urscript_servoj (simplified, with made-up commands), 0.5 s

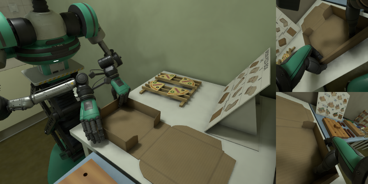R joints 44 28 -68 111 1 -100 102, 469 -61 820, 18 9 -98, 81 -58 10, 96, tips 15 -10 122, 21 106 124, 4 106 125, -13 107 121, -28 104 102. L joints 12 29 -33 129 7 -92 43, 393 114 823, -11 0 -99, -99 -1 11, 2, tips 17 -30 124, 18 -50 125, 7 -45 62, -11 -42 56, -22 -41 51. Torso joints 259. Base. Camera 968 -350 1317, -60 62 -50, 74 67 -4
right: servoj([0.7604, 0.4827, -1.1859, 1.9451, 0.0175, -1.7371, 1.7823])
right: rq_move(0)
right: set_thumb([0.015, -0.010, 0.122])
right: set_index([0.021, 0.106, 0.124])
right: set_middle([0.004, 0.106, 0.125])
right: set_ring([-0.013, 0.107, 0.121])
right: set_little([-0.028, 0.104, 0.102])
left: servoj([0.2085, 0.5034, -0.5833, 2.2498, 0.1272, -1.6131, 0.7560])
left: rq_move(249)
left: set_thumb([0.017, -0.030, 0.124])
left: set_index([0.018, -0.050, 0.125])
left: set_middle([0.007, -0.045, 0.062])
left: set_ring([-0.011, -0.042, 0.056])
left: set_little([-0.022, -0.041, 0.051])
set_torso([0.259])
set_base([0.000, 0.000, 0.0000])

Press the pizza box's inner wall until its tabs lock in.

right: servoj([0.8615, 0.4456, -1.1341, 1.9000, 0.1690, -1.8329, 1.5620])
right: set_thumb([0.014, -0.010, 0.123])
right: set_ring([-0.013, 0.106, 0.121])
left: servoj([0.2052, 0.5017, -0.5851, 2.2288, 0.1222, -1.5913, 0.7550])
left: rq_move(255)
left: set_thumb([0.018, -0.045, 0.120])
left: set_index([0.019, -0.040, 0.121])
left: set_middle([0.007, -0.045, 0.063])
left: set_ring([-0.011, -0.043, 0.056])
left: set_little([-0.021, -0.041, 0.051])
set_base([0.000, 0.000, 0.0002])
